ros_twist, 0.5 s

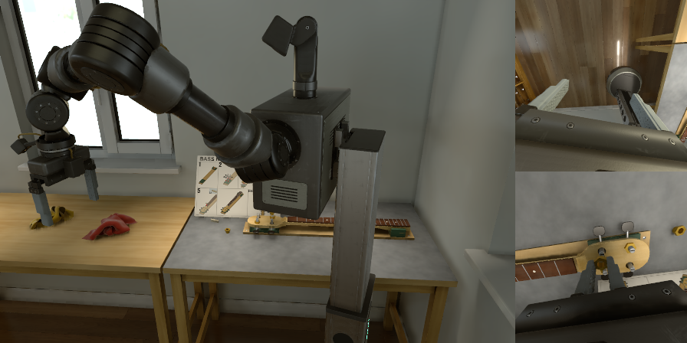R 295 -384 919, 0 0 -100, 93 37 0, 21. L 417 476 1332, 0 0 -100, 0 -100 0, 110. Base. Camera -228 969 1692, 37 -85 -38, -92 -39 -2

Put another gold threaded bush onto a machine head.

right_twist: {linear: {x: 0.006, y: 0.000, z: -0.061}, angular: {x: 0.00, y: 0.00, z: 0.00}}
right_gripper: {position: 0.000}
left_twist: {linear: {x: 0.000, y: 0.000, z: 0.000}, angular: {x: 0.00, y: 0.00, z: 0.00}}
left_gripper: {position: 0.110}
cmd_vel: {linear: {x: 0.000, y: 0.000}, angular: {z: 0.000}}
